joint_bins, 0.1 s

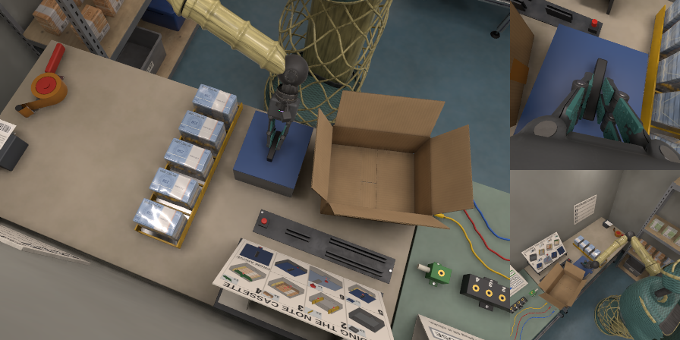R joints 93 17 67 112 47 68 96, 699 132 138, 55 13 -82, 22 -97 0, 18. Torso joints 792. Base. Camera 1131 346 1207, -28 -19 -94, -53 85 -2

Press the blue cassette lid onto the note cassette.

128 128 128 127 128 127 127 91 128 128 128 128
